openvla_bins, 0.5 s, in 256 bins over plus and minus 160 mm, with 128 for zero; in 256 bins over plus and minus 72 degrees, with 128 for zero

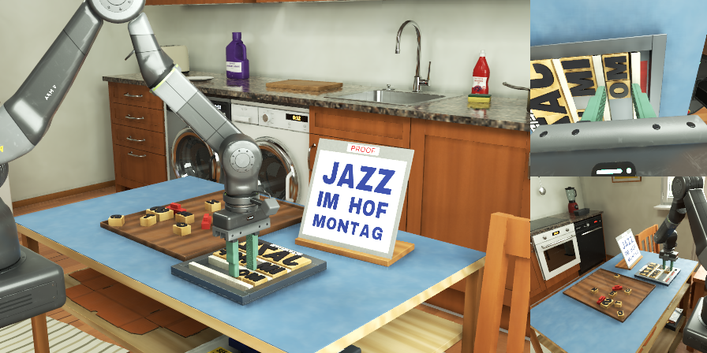R -44 178 1282, 1 97 25, -71 18 -68, 37. Base. Camera 530, -1 -97 -25

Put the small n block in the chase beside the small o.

125 110 139 128 119 126 98 128 128 128
